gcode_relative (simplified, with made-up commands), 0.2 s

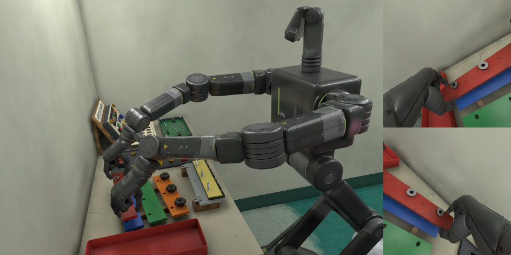R 711 -97 86, 0 0 -100, 99 14 0, 25, tips 15 20 124, 15 73 125, 6 45 63, -10 43 56, -22 42 51. L 680 132 86, 0 0 -100, -99 -14 0, 24, tips 15 -20 124, 15 -74 125, 6 -45 63, -10 -42 56, -22 -42 51. Base. Camera 621 870 637, -19 -90 -38, -97 23 -7

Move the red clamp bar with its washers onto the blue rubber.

T1 G91 G1 X0.4 Y-0.1 Z-0.9 A0.0 B0.0 C0.0 S9.2
T2 G91 G1 X0.9 Y0.0 Z-1.0 A0.0 B0.0 C0.0 S9.3
M100 (base) -0.9 0.0 0.0
